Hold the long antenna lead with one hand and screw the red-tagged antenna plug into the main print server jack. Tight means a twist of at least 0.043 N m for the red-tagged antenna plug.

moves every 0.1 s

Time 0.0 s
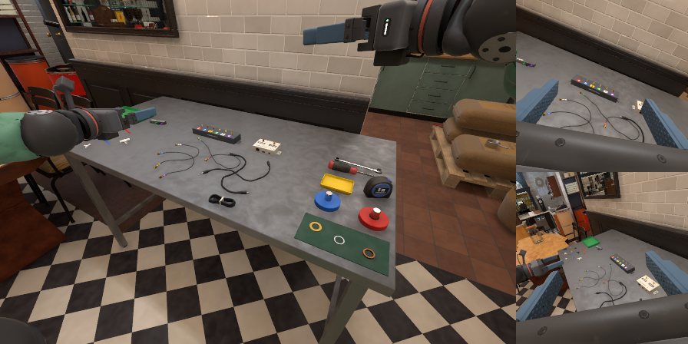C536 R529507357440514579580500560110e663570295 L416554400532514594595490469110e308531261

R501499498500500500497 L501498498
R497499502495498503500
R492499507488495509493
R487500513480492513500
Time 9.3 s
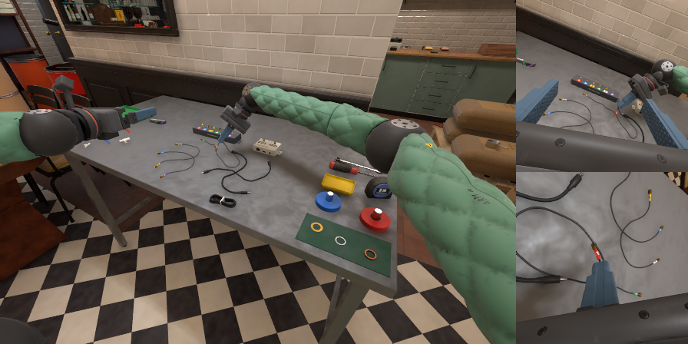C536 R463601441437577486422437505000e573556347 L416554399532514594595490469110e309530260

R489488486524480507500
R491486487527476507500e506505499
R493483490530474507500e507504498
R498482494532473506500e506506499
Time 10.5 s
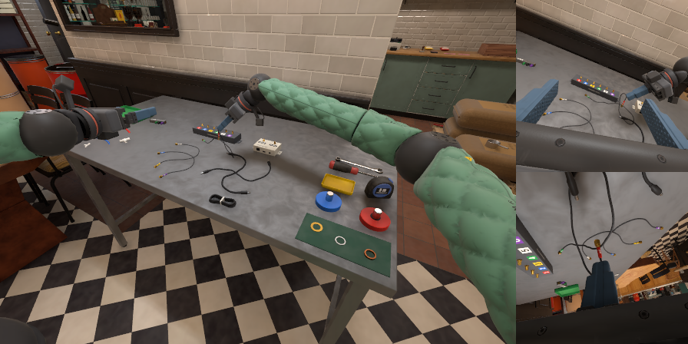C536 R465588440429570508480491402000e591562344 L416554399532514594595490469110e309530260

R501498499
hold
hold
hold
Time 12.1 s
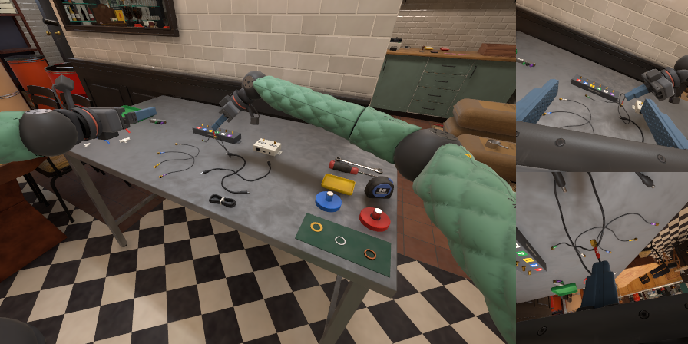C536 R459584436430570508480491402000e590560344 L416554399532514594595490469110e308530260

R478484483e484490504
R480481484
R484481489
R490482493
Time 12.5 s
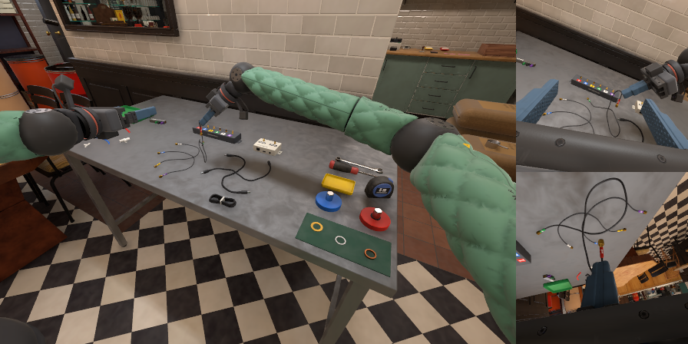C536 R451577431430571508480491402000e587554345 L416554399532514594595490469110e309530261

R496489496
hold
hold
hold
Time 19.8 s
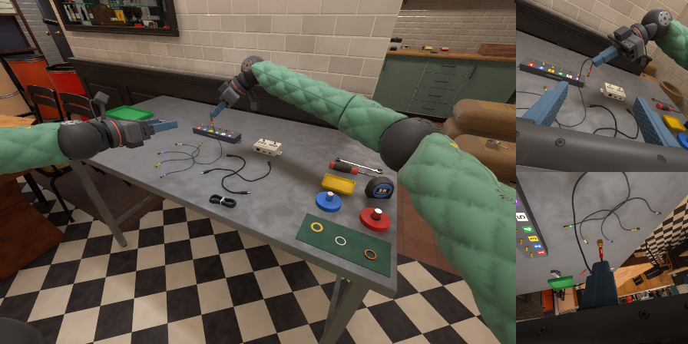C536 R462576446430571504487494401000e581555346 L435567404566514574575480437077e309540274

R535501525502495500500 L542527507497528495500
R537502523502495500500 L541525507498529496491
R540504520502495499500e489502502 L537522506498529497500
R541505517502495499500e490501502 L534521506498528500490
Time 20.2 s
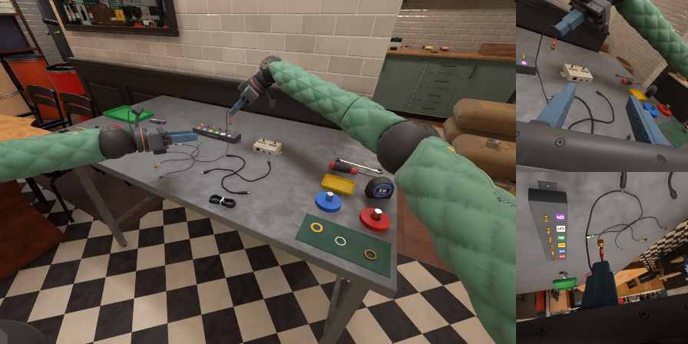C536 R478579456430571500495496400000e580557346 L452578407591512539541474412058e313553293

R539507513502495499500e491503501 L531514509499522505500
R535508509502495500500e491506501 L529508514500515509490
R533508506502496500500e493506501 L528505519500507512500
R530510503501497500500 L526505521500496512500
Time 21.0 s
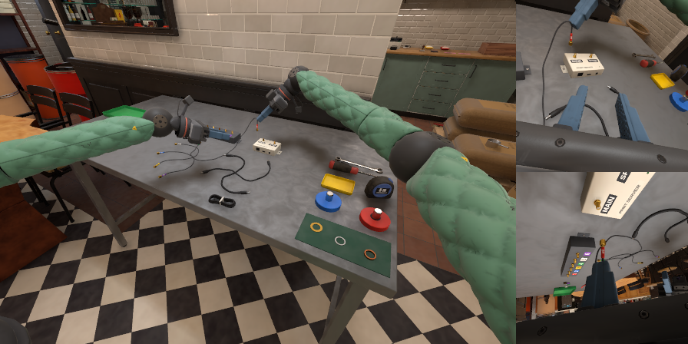C536 R503589460431572496506500400000e587562344 L475586425584539538547483413030e328568324

R518511496 L525509523500486508500
R514510495e498506500 L526510522500486508500
R510507495e495503502 L527512523500485509500
R506502497 L530513526500483509500
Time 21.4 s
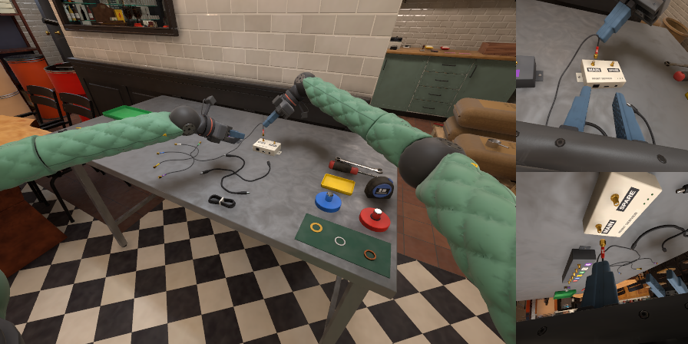C536 R508593459431572496506499400000e593564342 L486592435568549554566490425030e339569338

L532515528499482509500
L531515527499483508500
L526513522500485507500
L521510515500488506500
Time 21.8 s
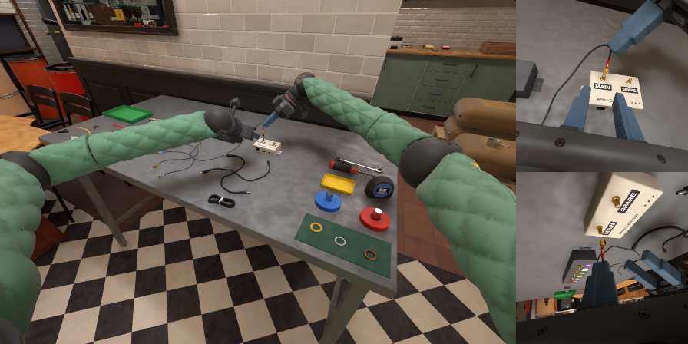C536 R508593458431572496506499400000e593564342 L499598446548556567582498443030e357576353

R500497497 L515506510500492504500
L508503504500496502500
L502500500
hold
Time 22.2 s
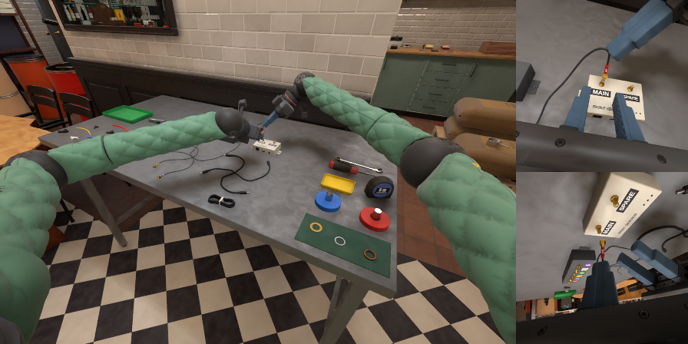C536 R508593458431572496506500400000e593564342 L501600448543557570585500447030e363578358

hold
hold
hold
R501498498 L501498498
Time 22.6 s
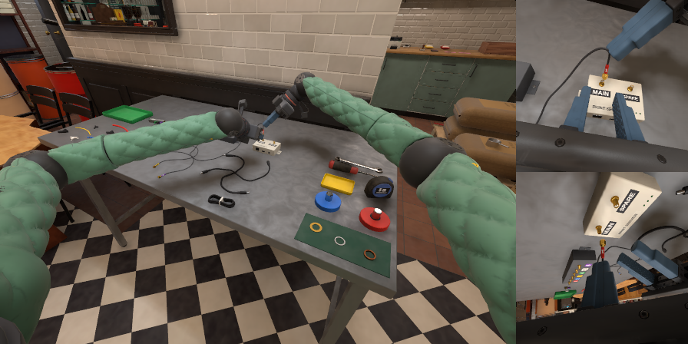C536 R508593458431572496506499400000e593564342 L501600448543557570585500447030e363578358

Le504499503
L500497498
hold
hold
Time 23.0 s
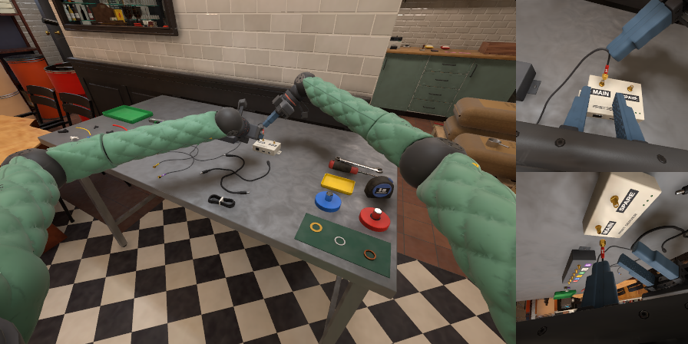C536 R508593458431572496506500400000e593564342 L501599448543557570585500448030e363577358

R501501498506496500500
R500503497511492499500
R501503496511492499500
R501502496509494499500
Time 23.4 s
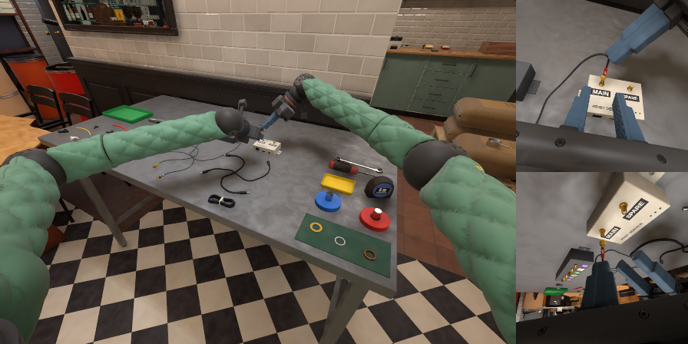C536 R508595458432573499516513402000e595566341 L501599448543557570585500447030e363577358

R501501497505496499500
hold
hold
hold
hold
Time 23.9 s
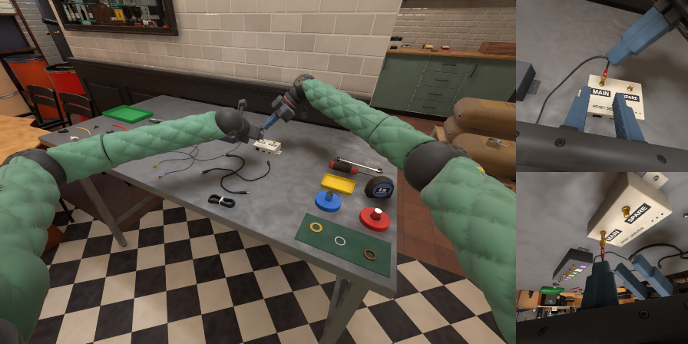C536 R508595458433574499518515403000e596566341 L501599448543557570585500447030e363577358

R501499498
R501500498
R501501498
R501501498
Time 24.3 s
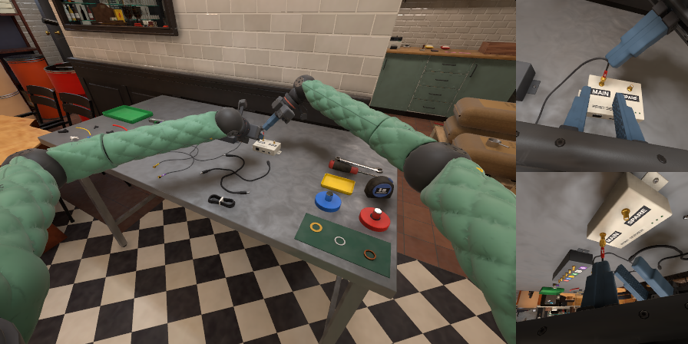C536 R508596457433574499518515403000e596567341 L501599448543557570585500447030e363577358

R500501499
R500500499
hold
hold
R501499498 L503500498500493500497
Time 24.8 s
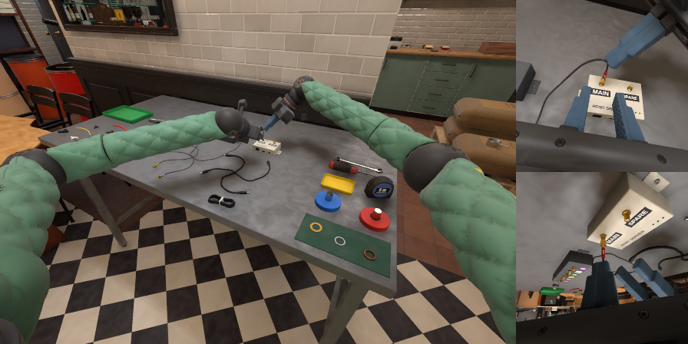C536 R508597458433574499518515403000e595567341 L501599448543557570585500447030e363577358

L506502496500487500500
L509503496500481500500
L510503497500477500495
L510504498500475501500e541512522
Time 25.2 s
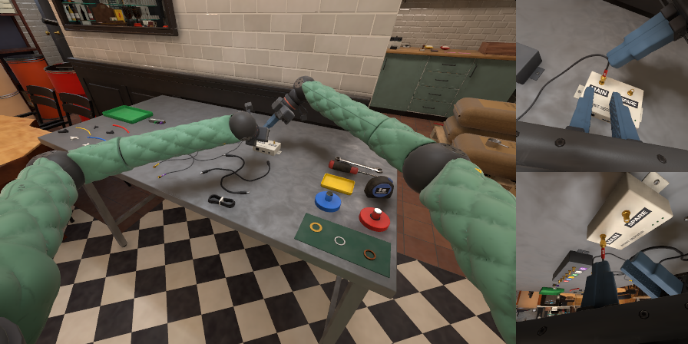C536 R508597458433574499518515403000e595567341 L504601447524558578596499471022e373582364

L510505500500474501497e544511522
L509505505501476500500e544511520
L507506508501481500497
L503506511500487501500
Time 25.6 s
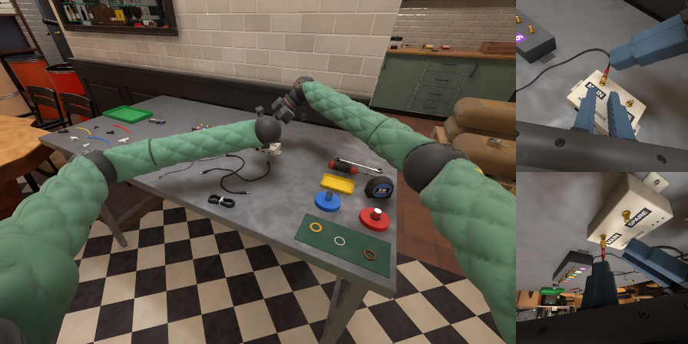C536 R508597458433574499518515403000e595567341 L507605450497557582600500504016e388585371

L500505513500493501500
R500499498 L499502514
L499500513
L500498510
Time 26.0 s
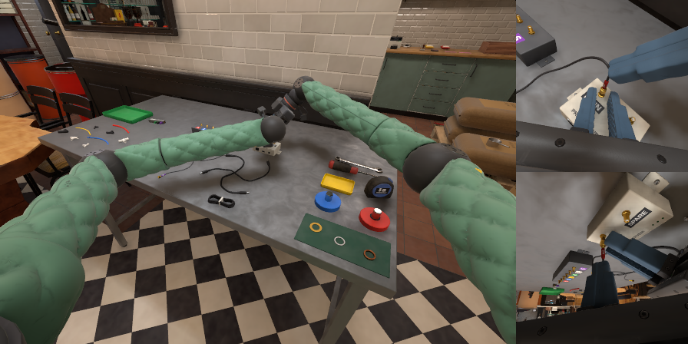C536 R508597458433574499518515403000e595567341 L507607456491557581599500511016e393586372

L500498507
L500498503
hold
hold
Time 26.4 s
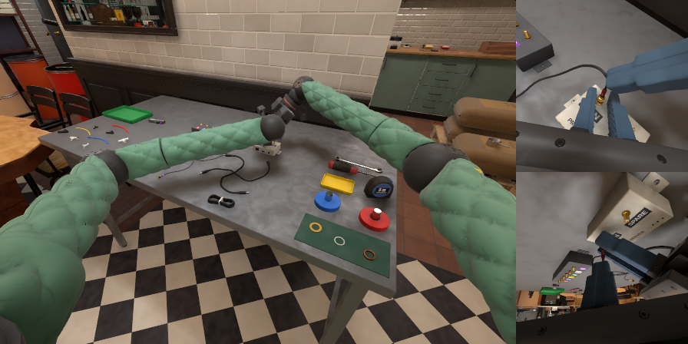C536 R508597458433574499518515403000e595567341 L507607458491557581599500511016e393586372

R501499498
L501498499500500500484
hold
hold
hold
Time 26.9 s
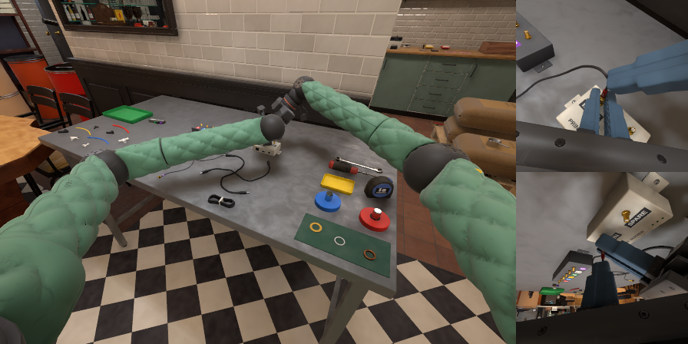C536 R508597457433574499518515403000e595567341 L507607458491557581599500511008e393586372

L501498499500502500500
L501498499500508500500
L501498499500516500500
R500499499 L501498499501523500500
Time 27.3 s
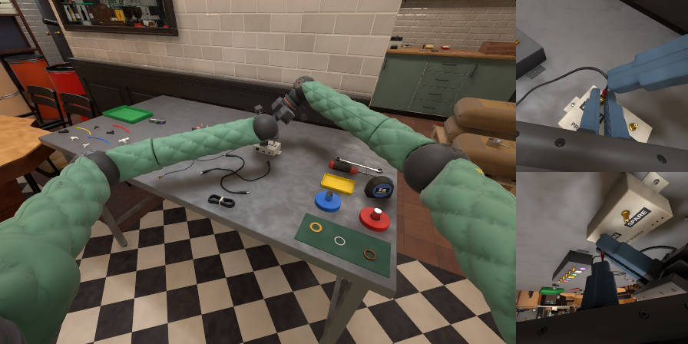C536 R508597458433574499518515403000e595567341 L507607459506558582600500493008e388585371

R500499499 L501498499501527500500e471494487
L501498499500530501500
L501498499500530501500
L502498498501529501500
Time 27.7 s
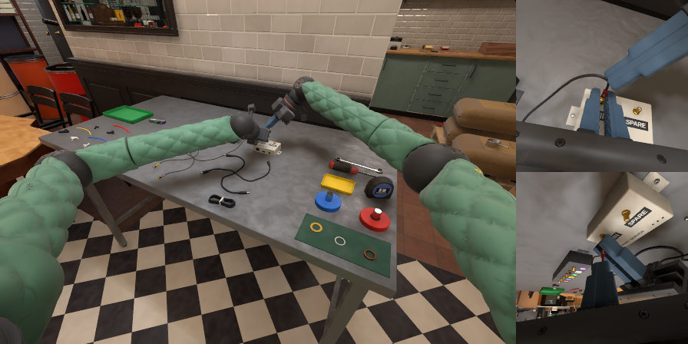C536 R508597458433574499518515403000e596567342 L508607459541558571587499450008e374582364

L502499498501529501500e484486493
L502499498501528501500
R502499498 L501499498501526501500
L501499498501524501500
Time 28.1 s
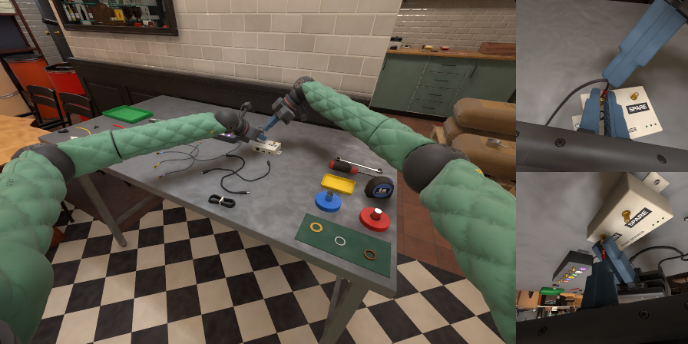C536 R509597458433574499518515403000e596567341 L508607458566557548559499419008e367575361

L501499498500523501500
L501499499501523501500
L501499499501525501500e519529507
R500498498 L501499499501526500500
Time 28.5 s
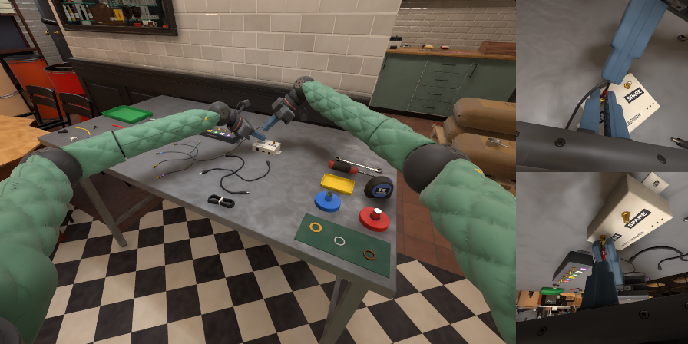C536 R508597458432574499518515403000e595567341 L508607457579558520526499403008e369579362

L502499498501528499500
L502499498501529500500
L501499498501529500500
L501499498501528500500
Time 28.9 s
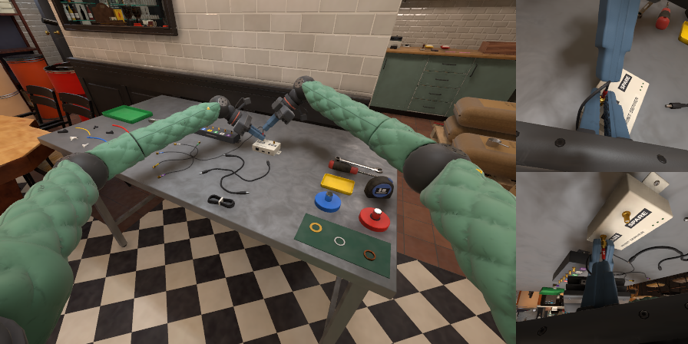C536 R508597457433574499518515403000e595567341 L508607457580557484482499402008e380585367

L501499499501523499500
L501499499501516499511
L500499499501508500500
R499499498
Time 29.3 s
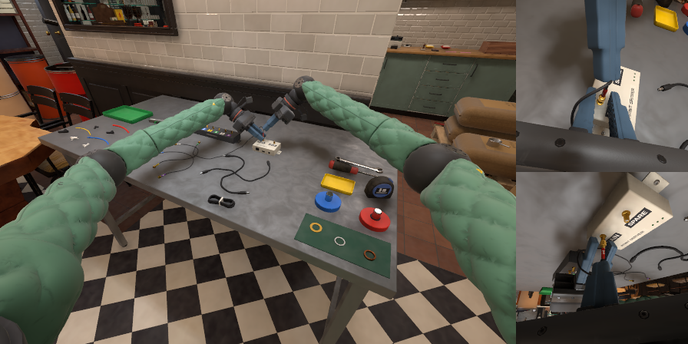C536 R508597457433574499518515403000e595567341 L508607457576557468462499408019e391586371

hold
L501498499501498500500
L501498499501488500500
L501498500500477500500
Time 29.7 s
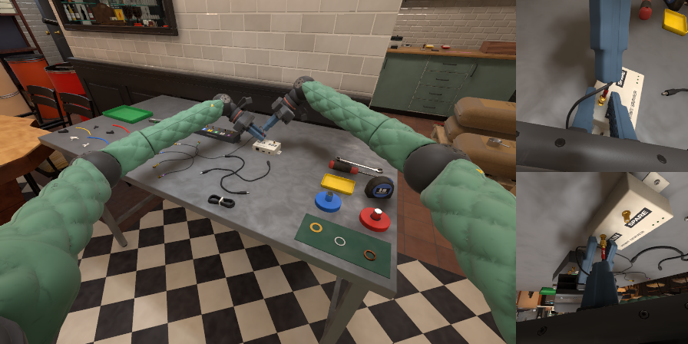C536 R508597457433574499518515403000e595567341 L508607457579558478473500404019e388586370

R500498498 L500498500500467501500
L500498500500460501500e462489482
L500497500501463500500
R502499499 L500497500501471499500e482481493
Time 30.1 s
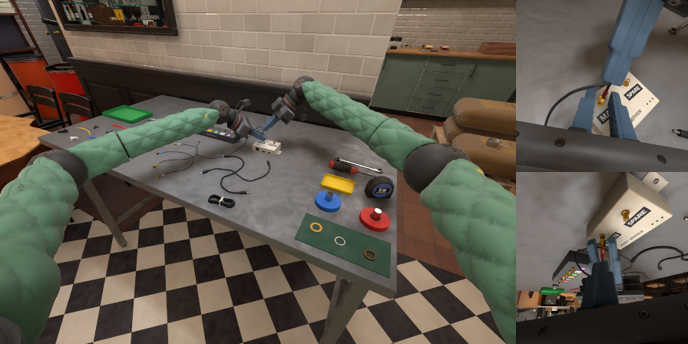C536 R508597457433574499518515403000e596567341 L509607458579558521525500403019e371581363

R502499499 L501499499500475499500
R501499499 L500498500500476500500
L500498499500477500500e500486502
L500498499500477500500
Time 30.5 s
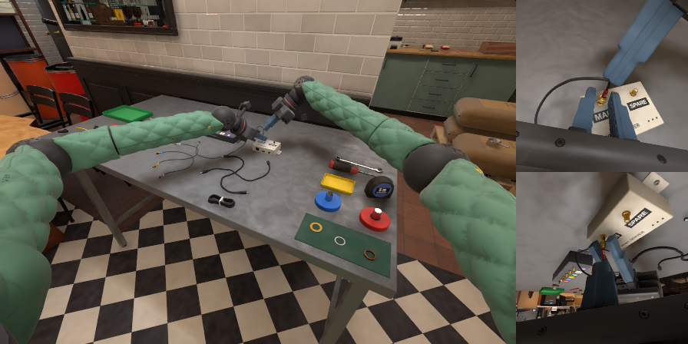C536 R508597458433574499518515403000e596567341 L508607458567558547557500418019e366571361

L501498499500478500500
R500499498 L501499499500477500500
L500499499500473501500e519515510
L500498500500467501500
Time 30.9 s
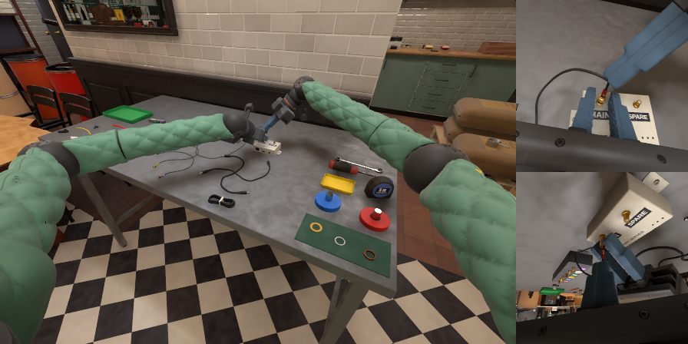C536 R508597458433574499518515403000e596568341 L508607458545558568583500445019e369574363

L500498500501462500500e536516519
L499498500501457500500
L499497499501460500500
L500498498500470501500
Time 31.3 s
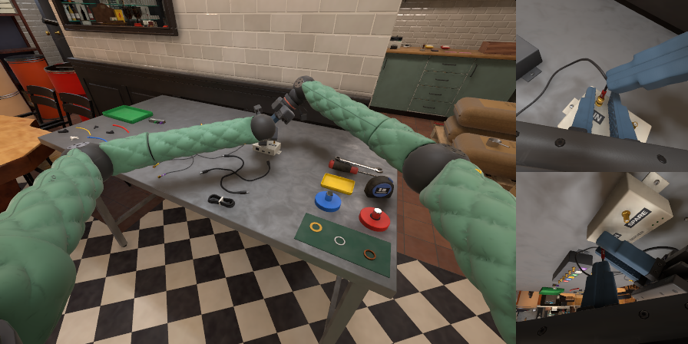C536 R508597458433574499518515403000e595567341 L507606458502557582600499498019e385579371

L499498498500481501500e530505512
L499498498500491501500
R500498498 L499498498500497501482
hold
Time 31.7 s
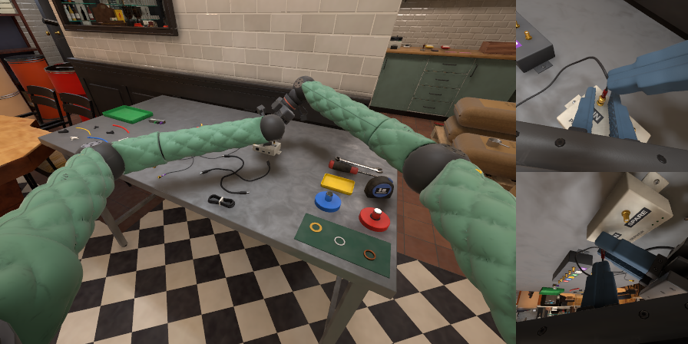C536 R508597457433574499518515403000e595567341 L507606458491557582599500510019e392580373

L501499499500500500500
hold
R501499499 L501499499
hold
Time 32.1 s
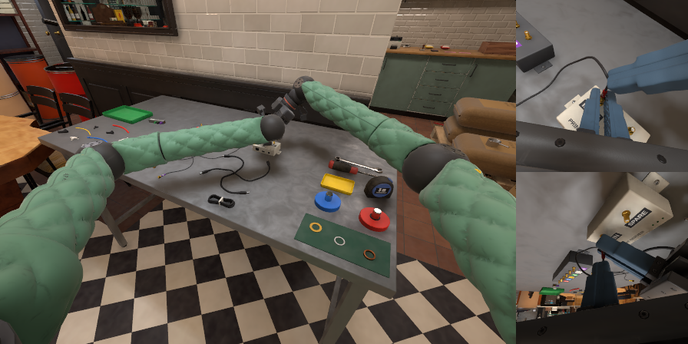C536 R508597458433574499518515403000e595567341 L507606458491557582599500511008e392580373

L502499499500505500500
L502499499500515500500
L502499499500525500500
R500499498 L501499499500532501500e465494484
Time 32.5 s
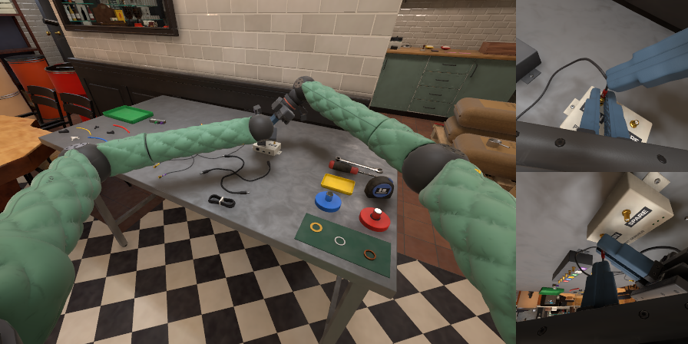C536 R508597458433574499518515403000e595567342 L508606459514557581599499483008e384580370

L501500499500537501500
L502500498500538501500
R502499499 L502500498500536501500e478485489
L502500498500529502500
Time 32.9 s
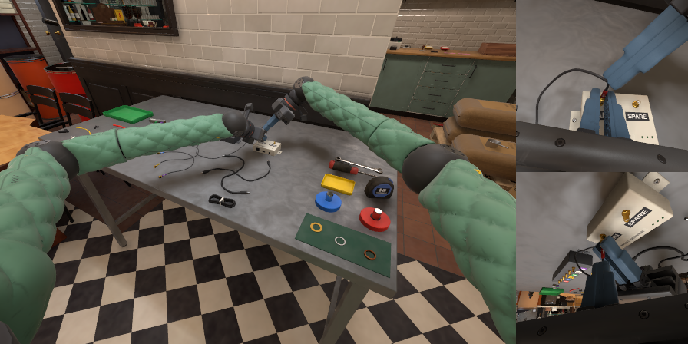C536 R509597458433574499518515403000e596568342 L508606458554557561575499434008e370574363

L502500498501525501500
R501498499e487497503 L502500498501523501500
R501498498 L502500498501522501500
L502500499501522501500
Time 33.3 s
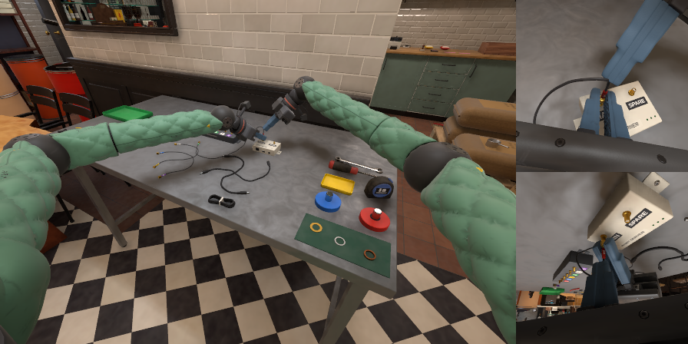C536 R509597458433574499518515403000e596566341 L508606458572558539548499412008e366569362

L502499499501521501500e513526505
L502500499501524501500
L502499498501528500500
L502499498501531499500
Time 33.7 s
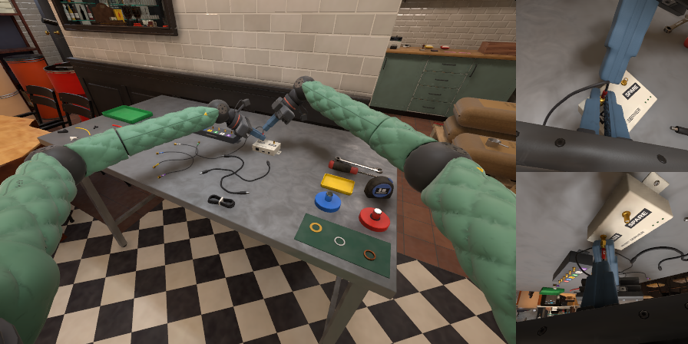C536 R508597457433574499518515403000e596566341 L508606457581558509511499401008e371578363

L502499498501534499500
L502499498501534500500
L502499498501527500500
L501499499501518499500
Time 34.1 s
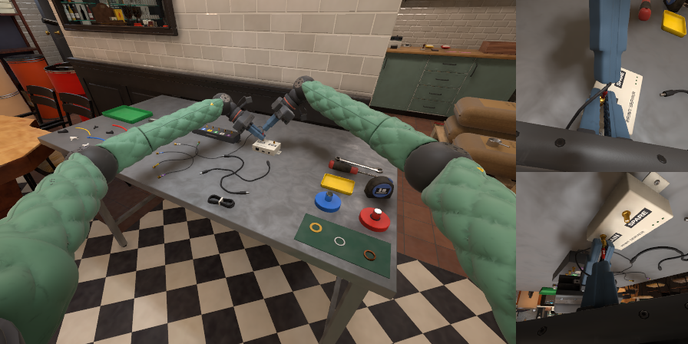C536 R508597457433574499518515403000e596566341 L508606456577557472466499406008e386582370

L500499499501508499500
R500499498 L500499499
hold
hold
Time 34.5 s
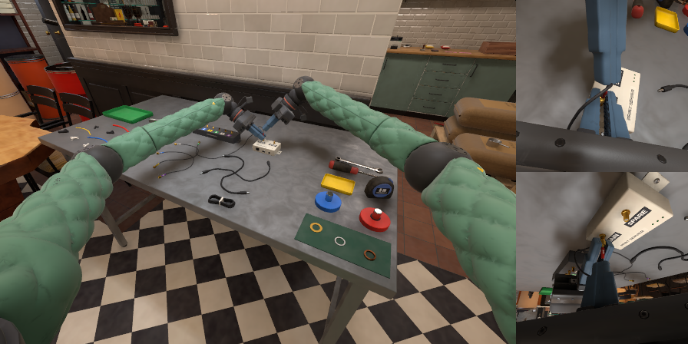C536 R508597457433574499518515403000e596567341 L508606457576557469463500407008e390582372

hold
L500499499501501500511
R501498499
L501499499
